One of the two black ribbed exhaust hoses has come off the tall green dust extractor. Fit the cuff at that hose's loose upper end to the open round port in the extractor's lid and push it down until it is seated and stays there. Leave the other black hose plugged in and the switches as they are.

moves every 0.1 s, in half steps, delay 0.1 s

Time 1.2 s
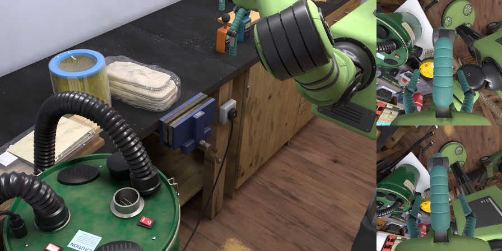C537 R531600513500600500564500576102e592557545 L533595447500600500564500576102e537559380

hold
L497502495500496500500
L491506491502490500500
L484512482504480501500
L478518473504470503500
L473520464506464503500
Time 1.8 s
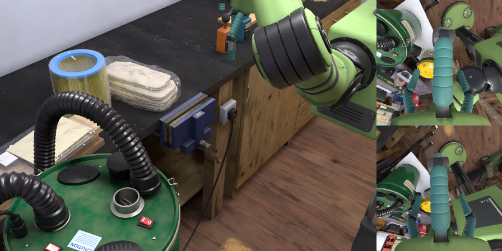C537 R532600514500600500564500577102e592557545 L531597445500600501558499582102e537562378

L471522462506460503497e497552467
L471522462506460503500e505550466
L471522462504460503500e515540468
L471522462506460503500e518540470
L471522464506460503500e527532469
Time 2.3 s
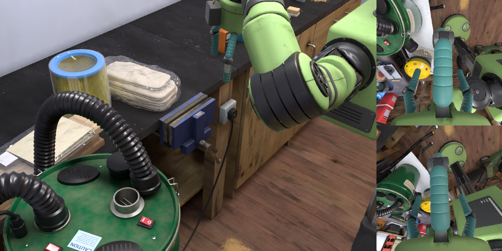C537 R531600513500600500564500577102e592557545 L524602435497600506526495596099e537576369

L471522464506460503500e536524471
L469522461504460503497e553508471
L469522459504458503500e564498475
L471522460506458503500e572488480
L471520462506458503500e567488483
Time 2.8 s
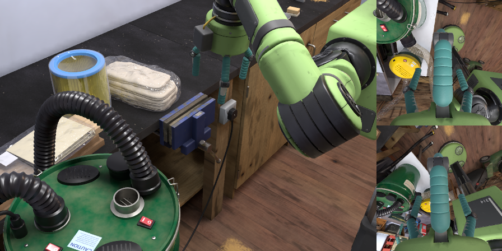C537 R531600513500600500564500577102e592557545 L516608426493599509493490599096e549578363

L471520462506460503500
L469522461506460503500
L469522461505460505497
L469522461505460505497
L469522459504460503500
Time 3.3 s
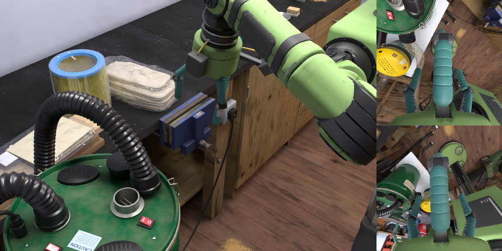C537 R531600513500600500564500577102e592557545 L509613417487599511461485591093e560579360

L469522461506458503500
L469522461506458503500
L471522462506460503500
L471522462506460503500
L467524463506460503500
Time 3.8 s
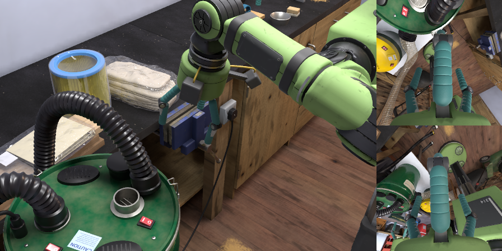C537 R531600513500600500564500577102e592557545 L502618408482598510434480573093e566579359

L464526467506458503497
L458534480504460503500
L450542493504462503500
L446546509504468503500
L447544515504472503500
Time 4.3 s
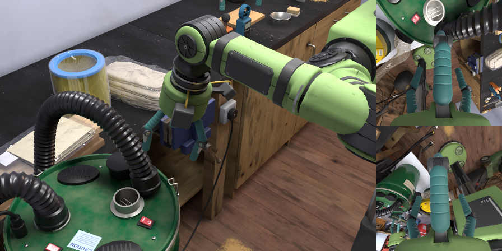C537 R532600513500600500564500577102e592557545 L493625404478597508417477550090e564578360

L458536514504478503500
L470526510504484503500
L483516506502490502500
L493506503
hold
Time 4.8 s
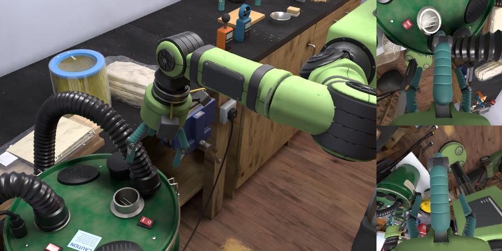C537 R531600513500600500564500577102e592557545 L485633406475597507410475536090e556578361

hold
hold
hold
hold
L498512502498500500497
L493524503494500499496
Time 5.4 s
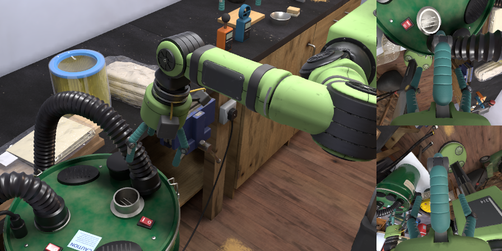C537 R531600513500600500564500577102e592557545 L485633406475597506410474536090e556578361

L489538505492500501500
L487546504490500503500
L488550502492500501500
L488550502494502501496
L490542501
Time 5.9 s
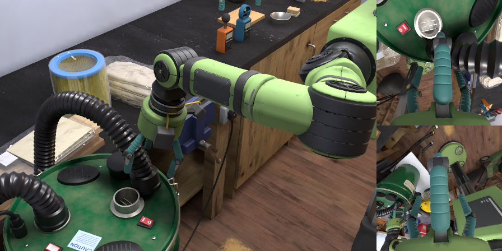C537 R531600513500600500564500577102e592557545 L482643407475597500411476538082e550579362

L492534501
L494524499
L494518499
hold
hold
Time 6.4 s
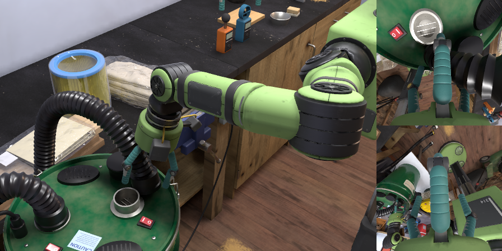C537 R531600513500600500564500577102e592557545 L481649407474597500411476539082e548580363

L500502500
L500500500500500500460
L500500500500500500460
L500500500500500500460
L500500500500500500460
L500500500500500500490
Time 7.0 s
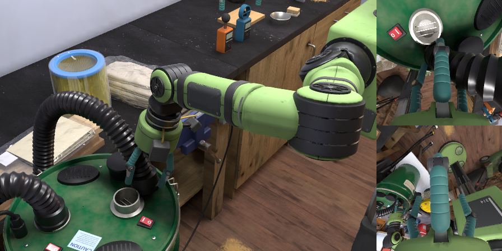C537 R532600513500600500564500577102e592557545 L481649407474597500411476539064e548580363

L500500500500500500490
L500500500500500500490
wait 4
L500490500
L500478500
L498462498
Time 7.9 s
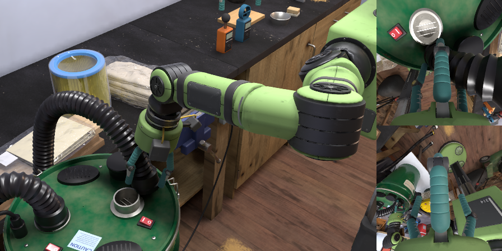C537 R531600513500600500564500577102e592557545 L481648407474597500411477539064e548580363

L497454495
L489458480504500503500
L478472467505500505500
L472488456507500507500
L470500455507498507500
